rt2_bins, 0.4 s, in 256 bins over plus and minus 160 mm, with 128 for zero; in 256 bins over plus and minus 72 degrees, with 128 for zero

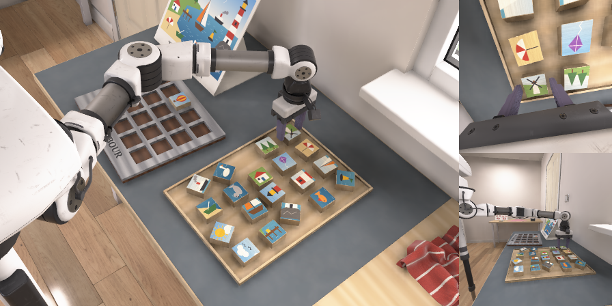R 852 -58 37, 0 0 -100, -99 10 0, 55. Base. Camera 100 -552 982, 47 44 -76, 71 -71 3

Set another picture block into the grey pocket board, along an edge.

0 128 128 124 128 128 129 176 128 128 128
